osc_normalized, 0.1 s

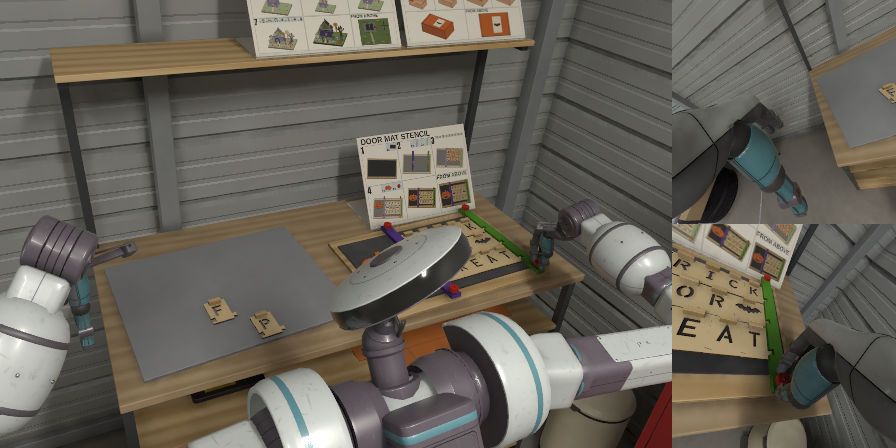R 535 -776 50, 1 0 -100, 89 -46 1, 15, tips 18 39 153, 31 74 154, 5 73 153. L 454 476 303, 0 1 -100, -97 -26 0, 119, tips 21 14 152, 30 -130 154, 6 -130 154. Base. Camera -449 439 1021, 75 -40 -53, -44 -90 6

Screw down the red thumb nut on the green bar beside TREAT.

[0.000, 0.000, 0.000, -0.001, 0.003, -0.109, 0.99, 0.000, 0.000, 0.000, 0.000, 0.000, 0.000, 0.000, 0.000, 0.000, 0.000, 0.000, 0.000, 0.000, 0.000, 0.000, -1.00, 0.000, 0.000, 0.000, 0.000, 0.000, 0.000, 0.000, 0.000, 0.000, 0.000, 0.000, 0.000]
